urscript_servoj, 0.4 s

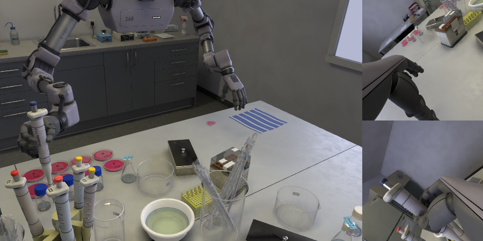R joints -3 38 103 130 45 -6, 564 -511 388, 100 0 5, 0 -100 3, 18, tips 15 29 124, 22 63 125, 5 63 125, -12 62 122, -31 59 110. L joints -53 43 128 0 -38 43, 249 374 203, 0 0 -100, -100 0 0, 96, tips 15 12 123, 26 -105 124, 5 -106 125, -16 -106 122, -40 -102 103. Torso joints 741. Base. Camera 1335 -576 802, -76 47 -44, 51 86 4
servoj([-0.0595, 0.6603, 1.7929, 2.2644, 0.7794, -0.0993]) # right
rq_move(207) # right
set_thumb([0.015, 0.029, 0.124]) # right
set_index([0.022, 0.063, 0.125]) # right
set_middle([0.005, 0.063, 0.125]) # right
set_ring([-0.012, 0.062, 0.122]) # right
set_little([-0.031, 0.059, 0.110]) # right
servoj([-0.9296, 0.7499, 2.2393, -0.0052, -0.6648, 0.7531]) # left
rq_move(0) # left
set_thumb([0.015, 0.012, 0.123]) # left
set_index([0.026, -0.105, 0.124]) # left
set_middle([0.005, -0.106, 0.125]) # left
set_ring([-0.016, -0.106, 0.122]) # left
set_little([-0.040, -0.102, 0.103]) # left
set_torso([0.741])
set_base([0.000, 0.000, 0.0000])

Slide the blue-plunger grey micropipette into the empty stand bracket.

servoj([0.0354, 0.5237, 1.6060, 2.0779, 0.6599, -0.0458]) # right
rq_move(245) # right
set_thumb([0.018, 0.061, 0.111]) # right
set_index([0.021, 0.045, 0.118]) # right
set_middle([0.005, 0.055, 0.122]) # right
set_ring([-0.012, 0.057, 0.120]) # right
set_little([-0.031, 0.060, 0.110]) # right
servoj([-0.9286, 0.7506, 2.2392, -0.0027, -0.6647, 0.7524]) # left
